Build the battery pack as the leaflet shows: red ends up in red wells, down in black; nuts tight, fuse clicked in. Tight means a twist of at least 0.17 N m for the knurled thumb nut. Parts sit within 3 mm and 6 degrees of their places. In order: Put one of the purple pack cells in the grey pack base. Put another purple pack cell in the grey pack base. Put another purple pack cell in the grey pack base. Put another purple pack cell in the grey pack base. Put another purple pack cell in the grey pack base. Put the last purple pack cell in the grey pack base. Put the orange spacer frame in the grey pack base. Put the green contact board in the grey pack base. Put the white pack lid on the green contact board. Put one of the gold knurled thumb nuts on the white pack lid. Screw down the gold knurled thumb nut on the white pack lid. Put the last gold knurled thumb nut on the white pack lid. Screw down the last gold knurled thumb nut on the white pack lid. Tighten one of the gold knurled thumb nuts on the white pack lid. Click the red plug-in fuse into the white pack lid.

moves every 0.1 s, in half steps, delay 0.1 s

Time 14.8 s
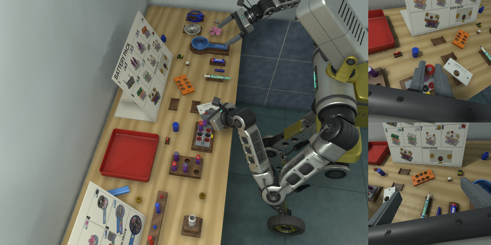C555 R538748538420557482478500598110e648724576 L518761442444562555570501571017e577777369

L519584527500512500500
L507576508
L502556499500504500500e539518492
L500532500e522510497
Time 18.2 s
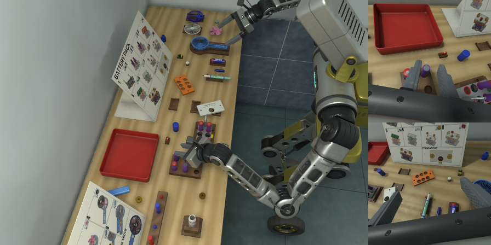C555 R538748537420557482478500598110e648724576 L491776408434561544555499583030e584776356

L482528476500492500500
L493518492500496500500
hold
L500502500
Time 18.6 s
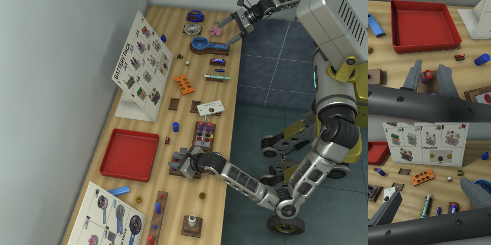C555 R538748537420557482478500598110e648724576 L485781401431561539550500587030e585776355

hold
hold
hold
L503516503
L502530506
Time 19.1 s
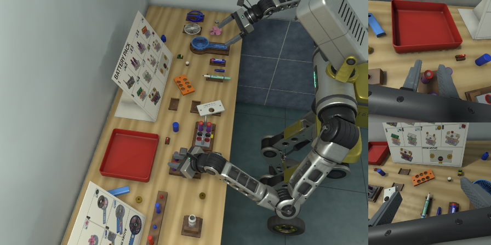C555 R538748537420557482478500598110e648724576 L485781401431561539549500587030e585776356

L501534504
L501526502
L500514500
L500504500
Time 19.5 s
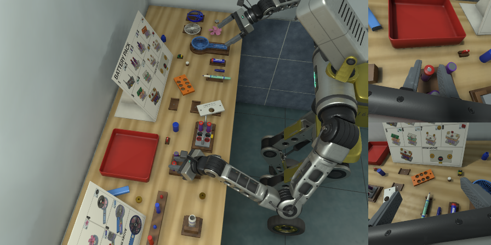C555 R538748537420557482478500598110e648724576 L486787402431561539549500587030e587778356

hold
hold
L500500500500500500479
hold
hold
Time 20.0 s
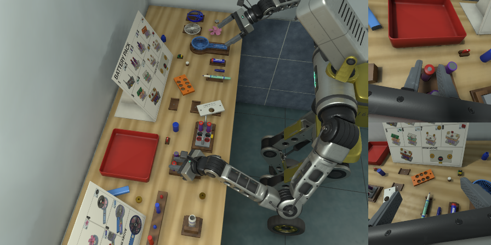C555 R538748537420557482478500598110e648724576 L486788402431561539549500587028e587778356

hold
L500496500
L500474500
L500446500
L501420502500504500500e472478497
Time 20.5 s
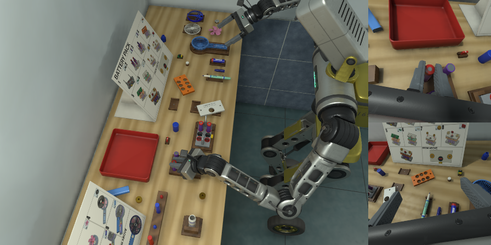C555 R538748537420557482478500598110e648724576 L486786402431561539549500587017e587777356

L505406509500510500500e465472495
L523410532500518500500e465472496
L542426558500524500500e473480502
L556446576500528500500e480490511
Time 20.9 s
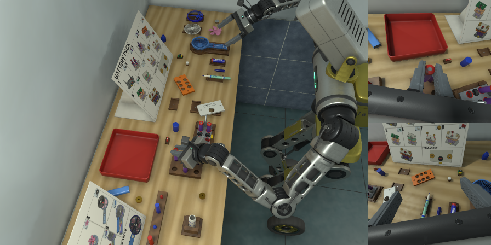C555 R538748537420557482478500598110e648724576 L488767405434561544555500583017e580772355

L563464585500530500500e484498516
L565480590500530500500
L565496590502530499500
L559526578502530499500
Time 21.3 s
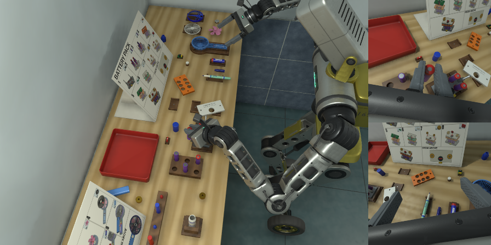C555 R538748537420557482478500598110e648724576 L501759423445562556572501570017e576771358

L549558562500528500500
L529578537500520500500
L514582517502512499500
L505568503500508500500e534524500
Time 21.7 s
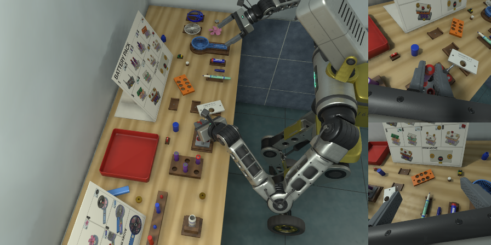C555 R538748537420557482478500598110e648724576 L511772437458561567584500554017e580776360

L502544499
L500520500500502500500
L500508500
hold
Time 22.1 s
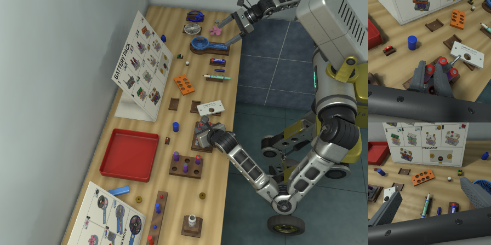C555 R538748537420557482478500598110e648724576 L512780437460561568586500551017e585779361

hold
L499510498
L499520498
L500522500
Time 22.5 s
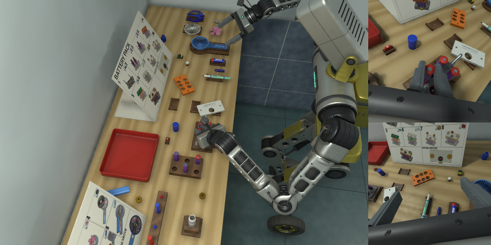C555 R538748537420557482478500598110e648724576 L512782437460561568586500551017e586779360

L498518501
L500516500
L500514500
hold
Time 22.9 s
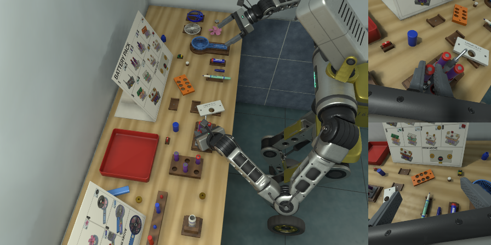C555 R538748537420557482478500598110e648724576 L512785437460561568586500551017e587780360

L500502500
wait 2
L500502500500500500515
L500502500500500500505
hold
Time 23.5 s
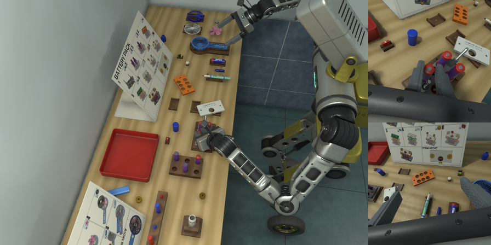C555 R538748537420557482478500598110e648724576 L512786437460561568586500551032e588781360

hold
hold
hold
L500484500
L500460500500498500500
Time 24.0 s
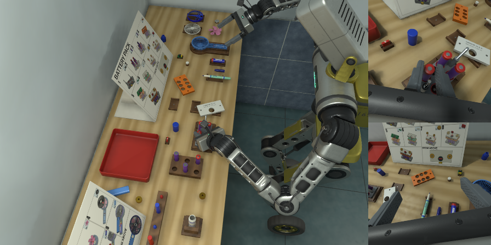C555 R538748537420557482478500598110e648724576 L512786437460561568586500551022e588781360

L497438490500492500500
L496424476498486501500
L495446451498478501508
L491494421500472500500e536500467
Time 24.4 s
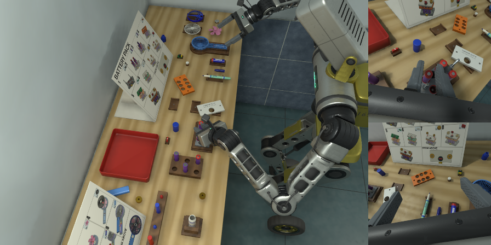C555 R538748537420557482478500598110e648724576 L511774434456561565583501556022e584777359

L493532406499470498500
L493544408500472500500
L493538427500478500500
L494528449500484500500
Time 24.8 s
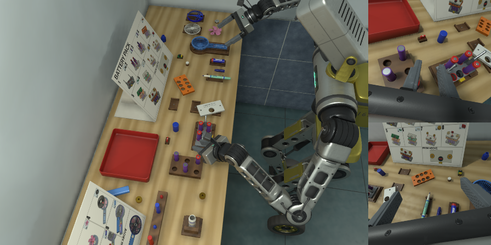C555 R538748537420557482478500598110e648724576 L510778414442562553568500573030e594778351

L497516472500490500500
L500508487
hold
hold
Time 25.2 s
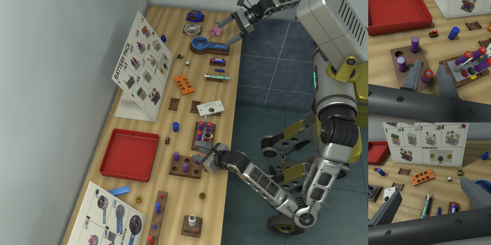C555 R538748537420557482478500598110e648724576 L509781408439561550563500577030e600778348

hold
L499514504
L500530506
L499532504
L501526502
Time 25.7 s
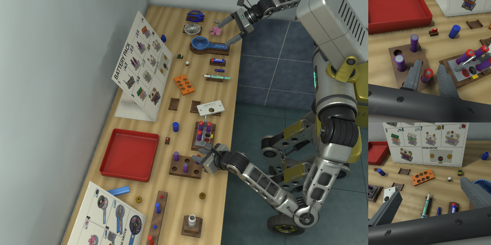C555 R538748537420557482478500598110e648724576 L509784409439561550564500577030e601779349

L500514500
hold
L500500500
hold
L500500500500500500479
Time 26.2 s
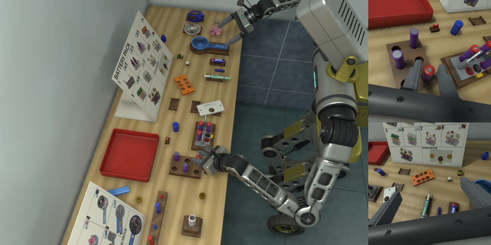C555 R538748537420557482478500598110e648724576 L509788409439562550564500577030e602780350

hold
hold
hold
L500496500
L500478500
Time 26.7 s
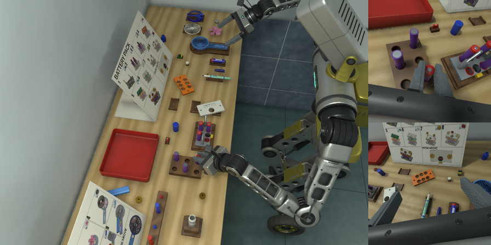C555 R538748537420557482478500598110e648724576 L509788409439561550564500577017e602780350

L501454502
L503430510500504500500
L509418520500506500500e453484505
L518420543500508500500
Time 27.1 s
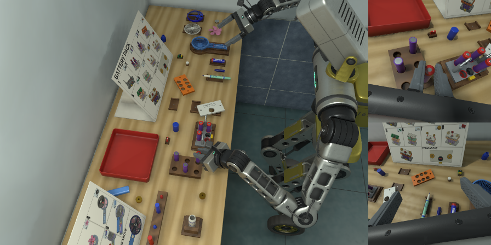C555 R538748537420557482478500598110e648724576 L510779410440561551564500577017e598778349

L525432565500510500500
L531446578500512500500
L533462582500512500500
L530504572500512500500
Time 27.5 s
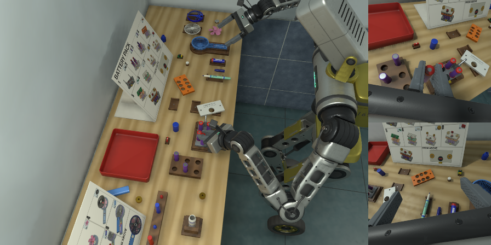C555 R538748537420557482478500598110e648724576 L515764423443562555570500572017e586775354

L523546558500512500500
L515572533500510500500
L506574513
L503558501500502500500
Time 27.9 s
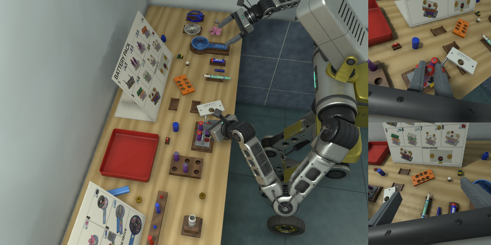C555 R538748537420557482478500598110e648724576 L519771435448562559575501566017e587779358

L500538500e525512500
L500518500500502500500e513508502
L500504500
hold
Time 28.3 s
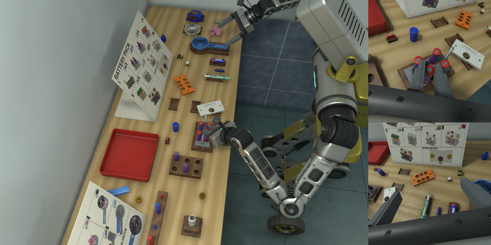C555 R538748537420557482478500598110e648724576 L520780436449562560576501565017e592782358

hold
L499510498502498499500
L499520498503498501500
L499522498
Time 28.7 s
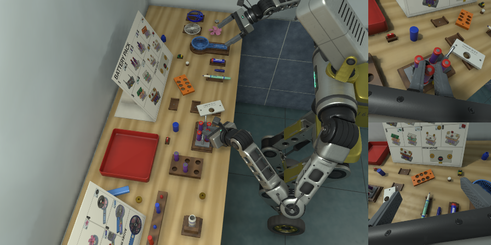C555 R538748537420557482478500598110e648724576 L520782435449561560576500565017e593782358

L500518500
L500514500
L500514500
hold
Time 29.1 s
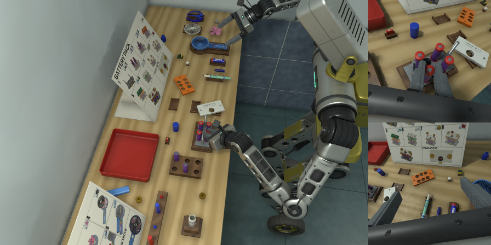C555 R538748537420557482478500598110e648724576 L520785435448561560576500565017e596783358

L500504500
hold
hold
L500502500500500500515
L500502500500500500506
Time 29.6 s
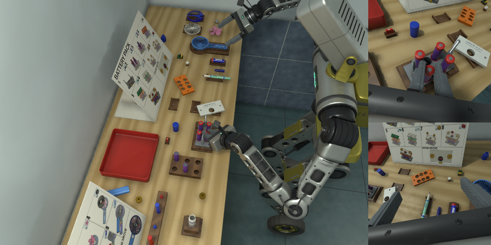C555 R539748537420557482478500598110e648724576 L520786435448561560576500565017e596783358

hold
hold
L500486500
L504464499
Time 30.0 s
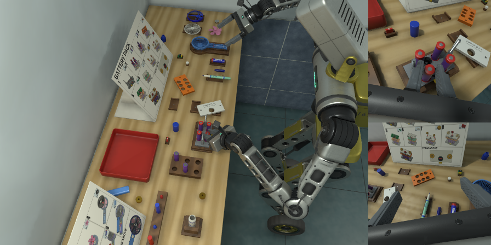C555 R538748537420557482478500598110e648724576 L520786435448561560576500565023e596783358

L515442495499502498500
L532426488497504497500
L521438468495508497507
L484472444494510496500
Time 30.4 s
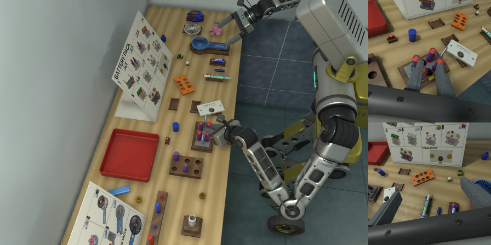C555 R538748537420557482478500598110e648724576 L524773433450562560577501564023e592780356

L451504427494512496500
L436520426496512495500e494476475
L434526427497510497500e489482487
L432528427495510497500e484482490
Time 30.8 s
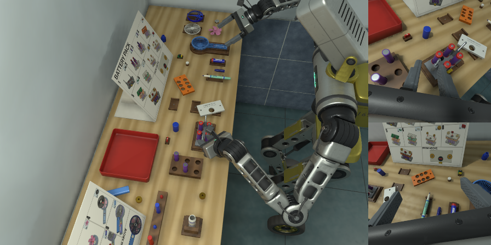C555 R538748537420557482478500598110e648724576 L514774418458566562582500557030e589773349

L436528430495508497500
L442526437495506497500
L455522451496504499500
L468514466497504499500
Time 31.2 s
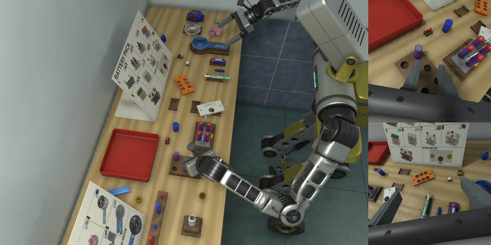C555 R538748537420557482478500598110e648724576 L500780404463569562586500552030e585769347

L483508478
hold
L497500499
hold
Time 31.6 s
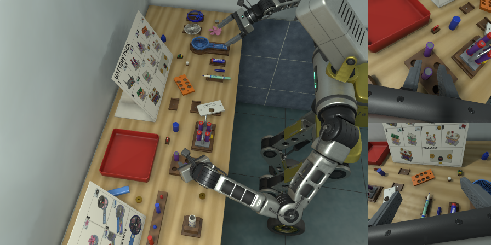C555 R538748537420557482478500598110e648724576 L497781400464569562586500550030e583768347

hold
L501516502
L500532506
L499534504
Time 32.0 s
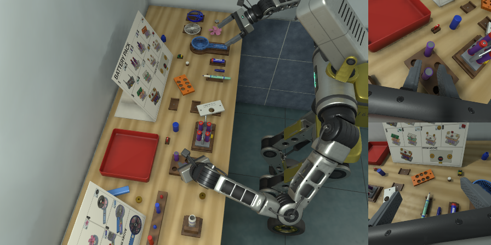C555 R538748537420557482478500598110e648724576 L497783400464570562586500551030e583768348

L501526502
L502514499
hold
hold
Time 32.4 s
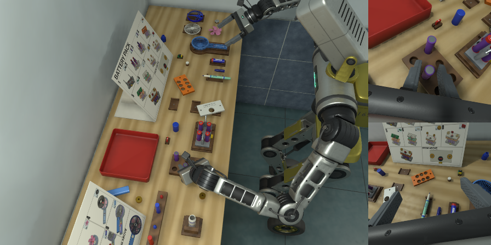C555 R538748537420557482478500598110e648724576 L497788401464570562586500551030e584770348

L500500500
L500500500499500503479
hold
L500500500500500500500
hold
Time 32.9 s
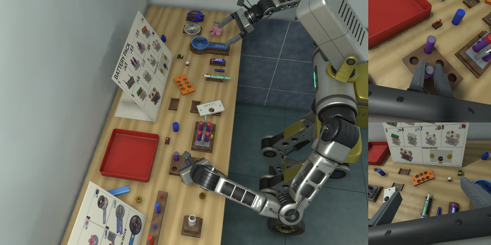C555 R538748537420557482478500598110e648724576 L497788401463569562586501551017e585770348

L500496500
L500474500
L501448504500502500500
L509426516500510500500e475482502
L522418535500520500500
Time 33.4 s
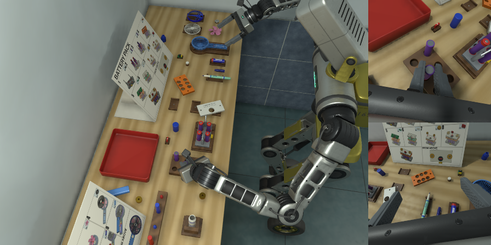C555 R538748537420557482478500598110e648724576 L497782401463569562586501550017e583768348

L534428560500528500500
L547446580500534500500
L552456588502536499500
L554460590502536499500
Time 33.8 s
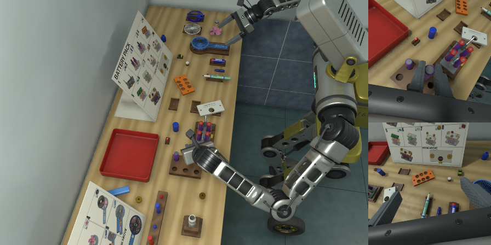C555 R538748537420557482478500598110e648724576 L504768413476570568595501533017e576764351

L555468592500536500500e465498547
L554480590500536500500e468502552
L549512579500536500500e481510544
L541546560502534499500e496520535
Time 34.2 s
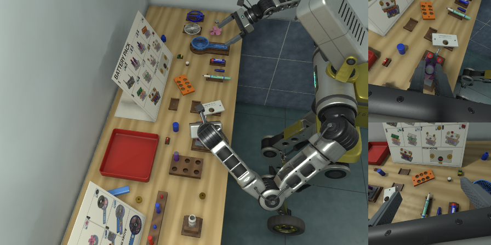C555 R538747537420557482478499598110e648723576 L515761430493570571600501509017e568763360

L524572536502526499500e511528522
L511580515500516500500e520528508
L505566503500508500500
L502544499500504500500
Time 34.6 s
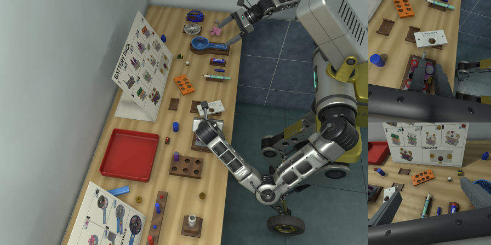C555 R538748537420557482478500598110e648724576 L522772441509569571599501487017e569769365

L499522498500502500500
hold
hold
L500500500
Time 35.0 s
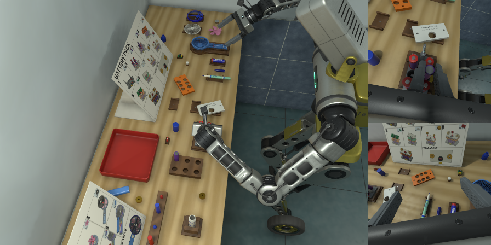C555 R538748537420557482478500598110e648724576 L522780442511569571599501484017e571770365

L500502500
L500510500
L500520500
L500520500499502498500
L500516500
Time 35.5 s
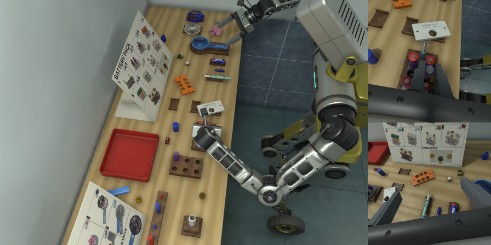C555 R538748537420557482478500598110e648724576 L522783442511569571599500484017e572771365

L500514500500500500500
L500516500
hold
hold
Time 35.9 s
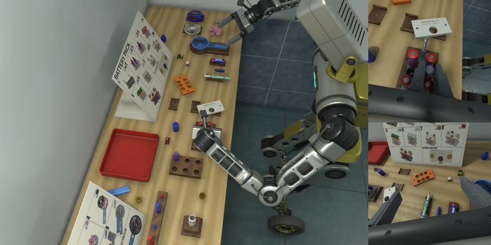C555 R538748537420557482478500598110e648724576 L522786442512569571599500483017e572772365

hold
L500502500500500500515
L500502500500500500506
hold
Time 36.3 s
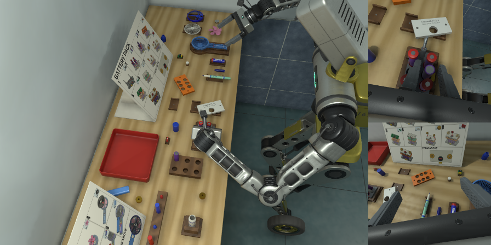C555 R538748537420557482478500598110e648724576 L522786442512569571599500483030e573772365

hold
L500486500
L500462500500498500500
L486446490500488500500
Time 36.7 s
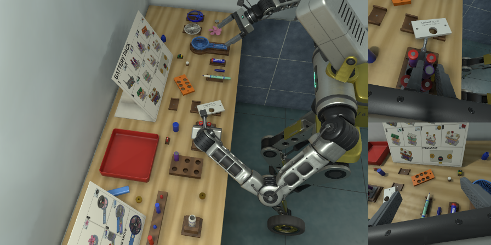C555 R538748537420557482478500598110e648724576 L522784442512569571599500484023e572772365

L463444470500476500500
L440452452500468500500
L426464440500466500500e493480483
L422476433500466500507e493482485
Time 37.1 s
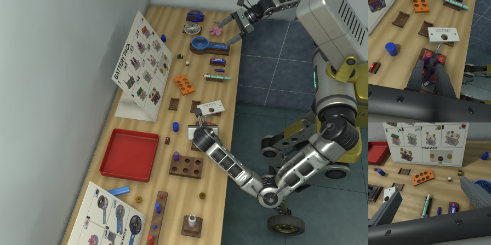C555 R538748537420557482478500598110e648724576 L515774436501569572600500499023e570767362

L421482431500464500500e493482485
L424494434500464500500
L431508442499464503500
L445526453498466501500
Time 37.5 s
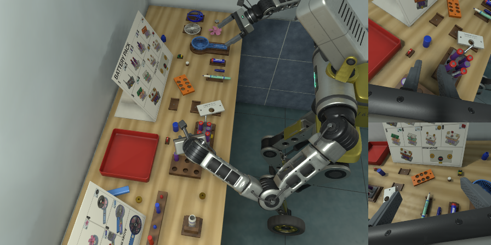C555 R538748537420557482478500598110e648724576 L496771419480569569596500528030e568763359

L462542466500468500500
L476548478500474500500
L488540489498482501500
L494526496498490501500
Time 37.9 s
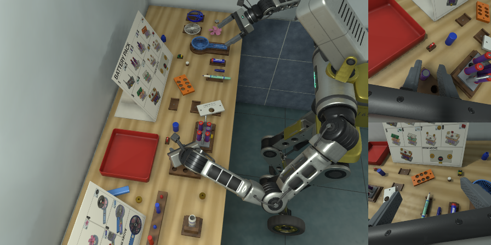C555 R538748537420557482478500598110e648724576 L489779413466569563588500548030e571765357

L498512501501496502500
hold
hold
hold
L501516502
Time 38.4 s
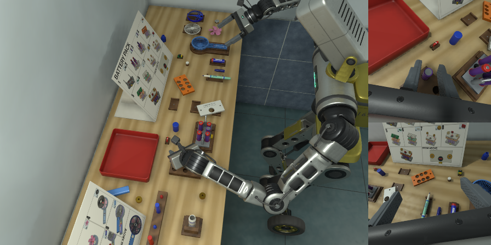C555 R538748537420557482478500598110e648724576 L488781413463569562586500551030e573767357

L501530504
L501532504499500498500
L501524502
L500514500
